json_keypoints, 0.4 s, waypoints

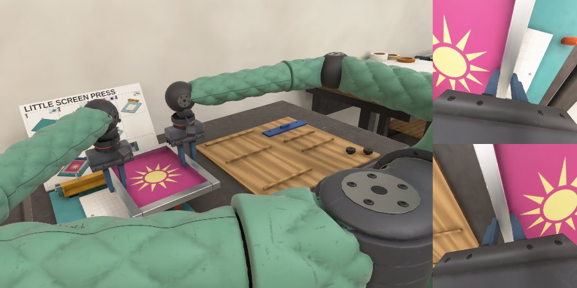R 717 227 844, -1 -1 -100, -8 100 0, 25. L 697 451 844, 0 -1 -100, -7 100 -1, 25. Base. Camera -89 522 1322, 80 -40 -45, -46 -88 -5
{"right": {"points": [718.6, 227.6, 964.0, 719.0, 204.6, 844.1, 715.4, 249.2, 843.9]}, "left": {"points": [696.9, 452.3, 963.6, 695.5, 473.4, 843.3, 698.9, 428.7, 843.8]}, "base": [0.0, 0.0, 0.000]}

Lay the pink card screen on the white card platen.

{"right": {"points": [723.6, 325.5, 962.4, 724.3, 315.1, 842.5, 722.9, 335.3, 842.4]}, "left": {"points": [701.7, 550.5, 963.5, 701.2, 559.3, 843.4, 702.6, 539.4, 843.6]}}
